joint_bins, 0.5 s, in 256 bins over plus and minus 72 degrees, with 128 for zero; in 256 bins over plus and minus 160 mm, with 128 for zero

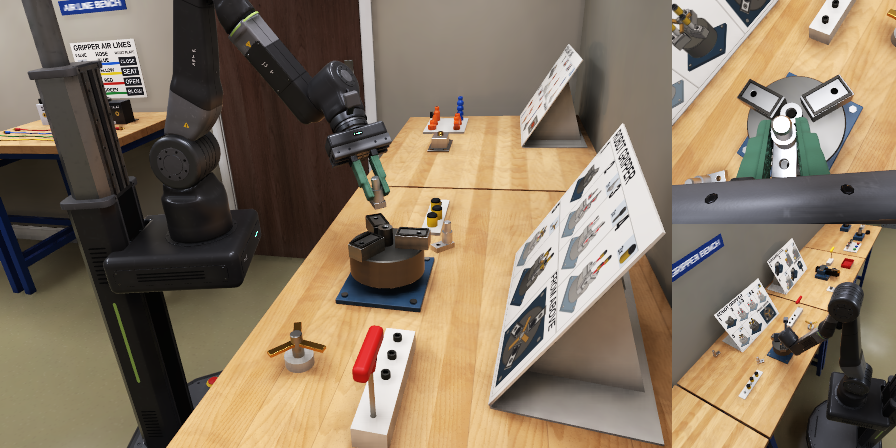R joints 9 23 120 -76 33 -53, 470 -203 170, 31 -58 -75, -93 -35 -11, 20. Torso joints 482. Base. Camera 459 -1055 495, -7 91 -41, 100 4 -8

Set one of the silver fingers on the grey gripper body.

130 135 131 112 126 146 0 128 128 128 128
